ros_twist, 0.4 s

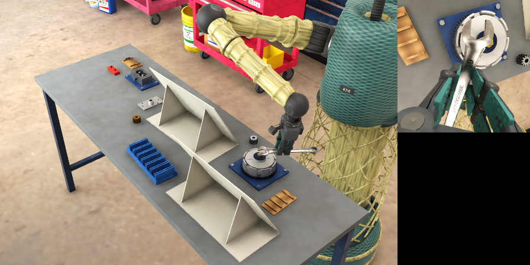R 566 -72 150, -9 -16 -98, -73 -67 18, 21. Camera 1828 531 1301, -61 -49 -62, -62 78 -1

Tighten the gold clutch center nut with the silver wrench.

twist: {linear: {x: -0.100, y: -0.084, z: -0.042}, angular: {x: -0.03, y: 0.02, z: 0.48}}
gripper: {position: 0.001}
